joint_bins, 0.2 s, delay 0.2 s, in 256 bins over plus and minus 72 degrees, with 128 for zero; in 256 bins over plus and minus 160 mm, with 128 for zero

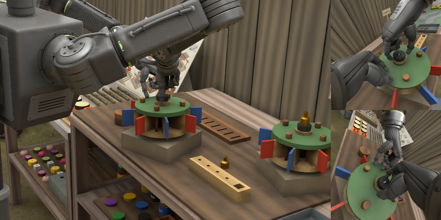R joints 120 32 -129 122 66 -34 60, 461 -41 173, -1 -1 -100, 73 69 -1, 27, tips 13 12 104, 12 67 105, 5 36 60, -8 33 53, -18 34 48. L joints 105 39 -120 109 103 -24 26, 475 20 157, -28 -31 -91, -75 67 0, 9, tips 12 -24 105, 13 -54 105, 5 -37 63, -8 -34 56, -18 -33 50. Torso joints 714. Base. Camera -557 -1137 705, 64 68 -36, 74 -68 3

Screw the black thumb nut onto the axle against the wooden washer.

111 134 148 118 157 110 71 87 128 128 128 128 128 128 128 128 128 128 128 129 128 128 129 128 128 128 128 128 128 128 30 128 128 128 129 128 129 128 128 128 128 128 128 128 128 128 128 128 128 128
